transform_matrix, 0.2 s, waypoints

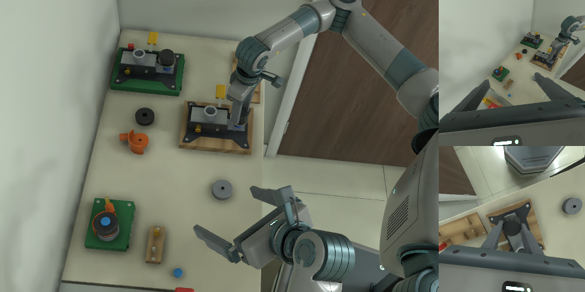R 579 -248 860, 0 -1 -100, 25 97 -1, 49. L 493 236 1193, 62 -39 -68, -54 -84 0, 128. Base. Camera 451 649 2049, 11 -54 -84, -94 -32 8
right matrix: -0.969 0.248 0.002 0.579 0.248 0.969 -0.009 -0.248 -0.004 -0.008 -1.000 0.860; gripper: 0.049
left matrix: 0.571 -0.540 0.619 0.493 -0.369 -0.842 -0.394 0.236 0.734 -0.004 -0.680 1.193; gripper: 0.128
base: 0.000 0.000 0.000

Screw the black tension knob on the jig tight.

right matrix: -0.907 0.420 0.004 0.579 0.420 0.907 -0.002 -0.248 -0.004 0.000 -1.000 0.861; gripper: 0.039
left matrix: 0.570 -0.540 0.620 0.493 -0.369 -0.842 -0.394 0.236 0.734 -0.004 -0.679 1.193
